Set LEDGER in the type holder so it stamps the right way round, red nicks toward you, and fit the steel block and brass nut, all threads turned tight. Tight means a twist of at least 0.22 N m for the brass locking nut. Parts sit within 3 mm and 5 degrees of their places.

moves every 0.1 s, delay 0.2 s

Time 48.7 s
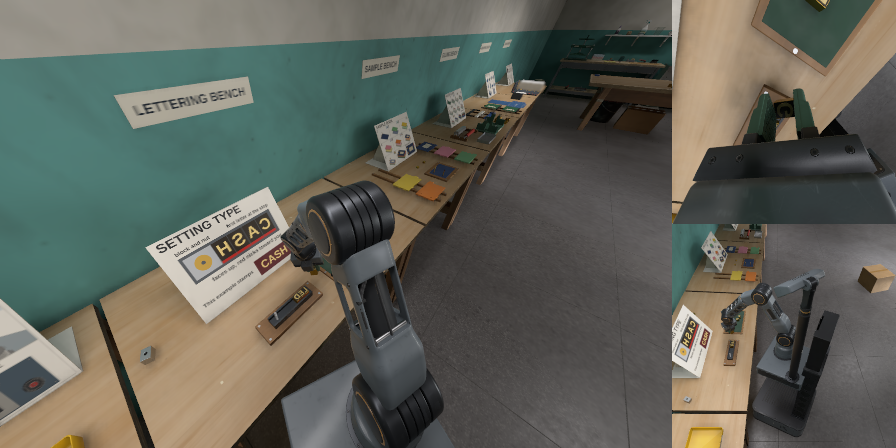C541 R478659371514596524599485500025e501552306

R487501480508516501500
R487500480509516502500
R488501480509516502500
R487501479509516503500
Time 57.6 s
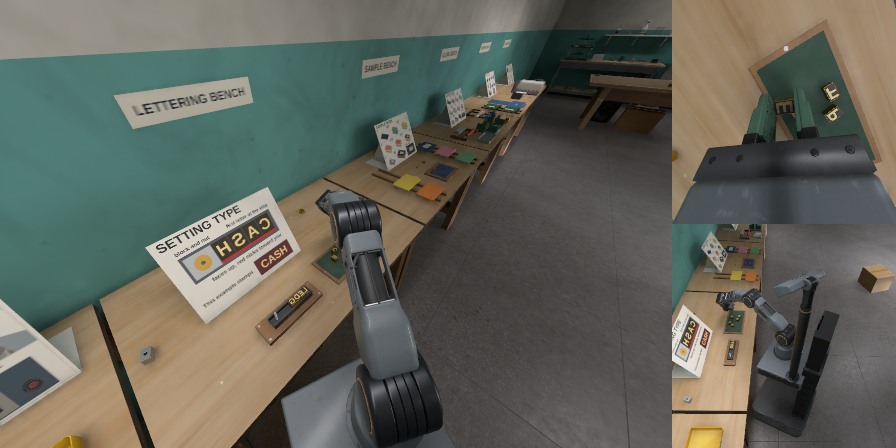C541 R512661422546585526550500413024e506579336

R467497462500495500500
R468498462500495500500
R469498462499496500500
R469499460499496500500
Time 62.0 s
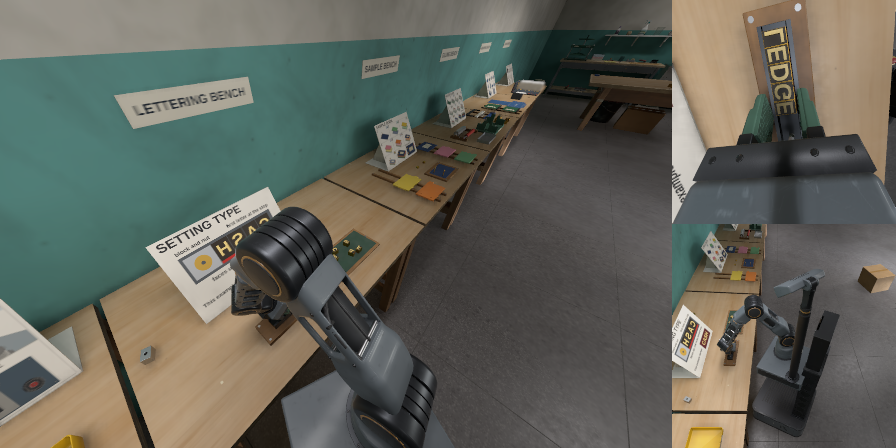C541 R458671343534585540575501434032e480558297

R510482518
R515490529
R520497537499499500500
R523500541
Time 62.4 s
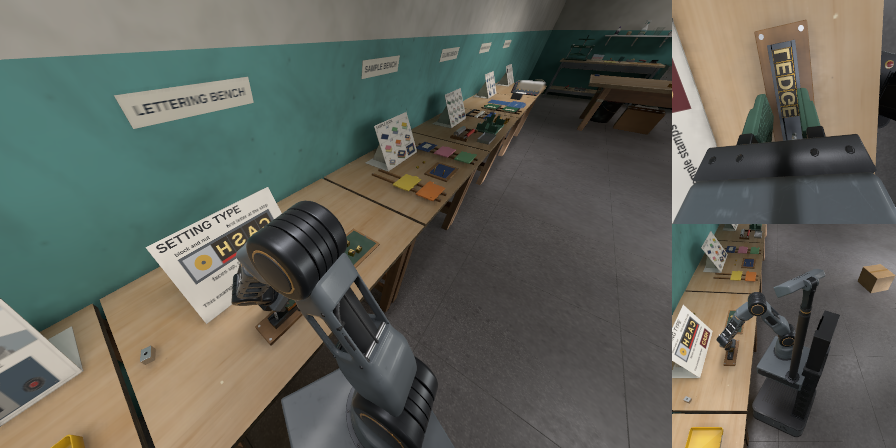C541 R460663346534585540575501434032e486554296

R525501541499499501500
R526501540
R526500540500499500500
R527500539500498500500
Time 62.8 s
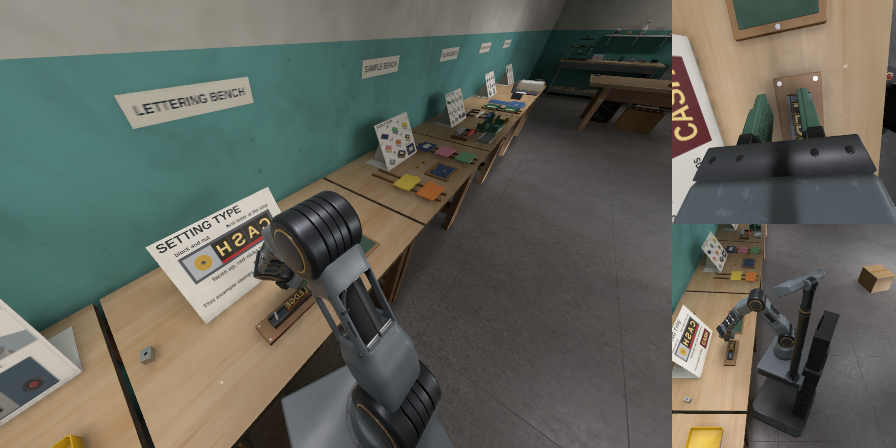C541 R469663361533586539576500435032e491555304

R529501538
R529500537500499501500
R528501535
R525502529500499500500
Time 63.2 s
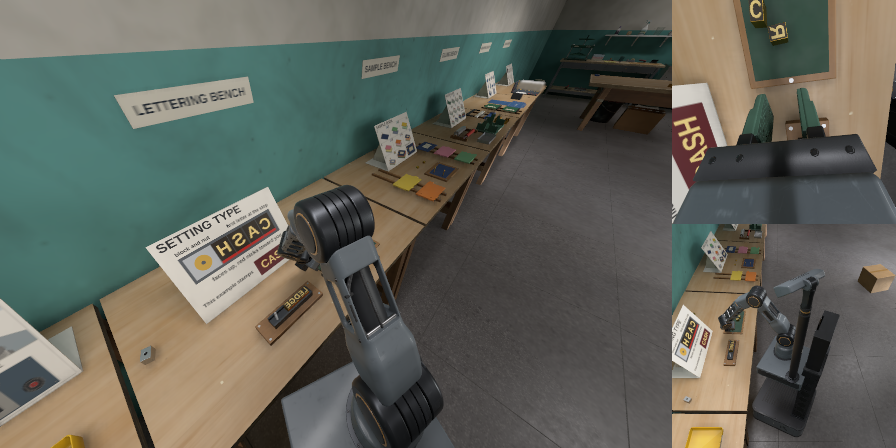C541 R483663381532586539577500436032e497558312

R520505522
R512508514
R506510506500500500500
R502506502
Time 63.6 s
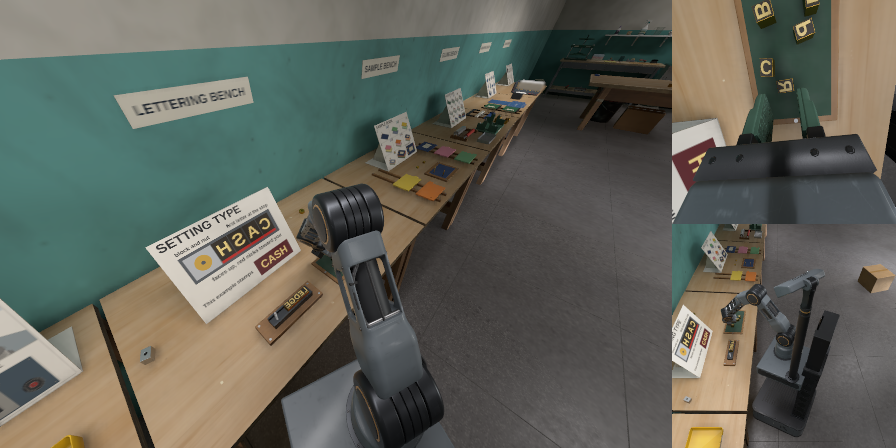C541 R494664394531587539578500437032e501561319

hold
hold
R502504504501500499497
R505508508503500498500
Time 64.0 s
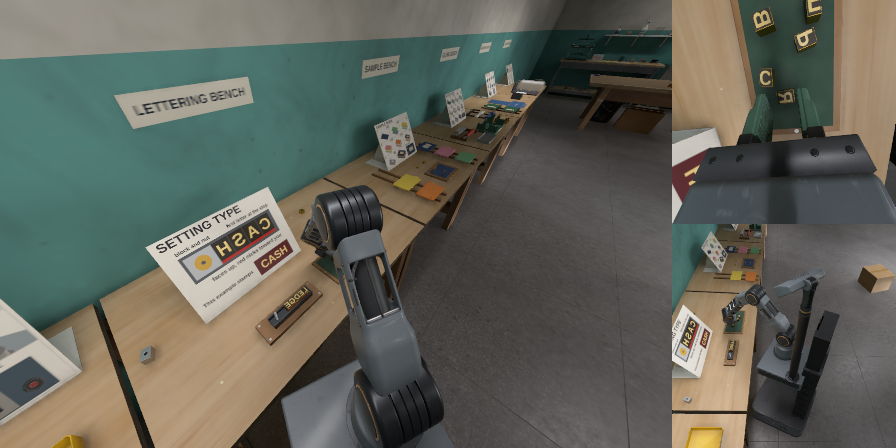C541 R496667396531587539578500437032e502563322

R506510508503500498500
R505509505502500498500
R503509503
R501509501
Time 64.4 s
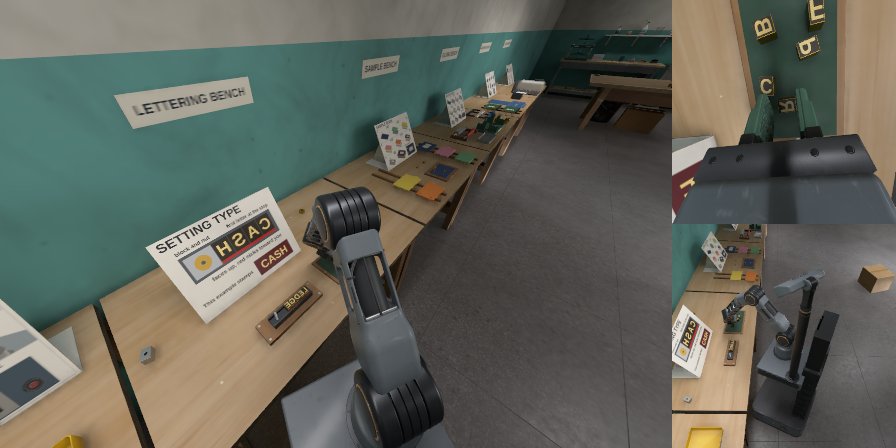C541 R497670398533585541578500437029e501565324

R500508500
R500507500
hold
R500501500
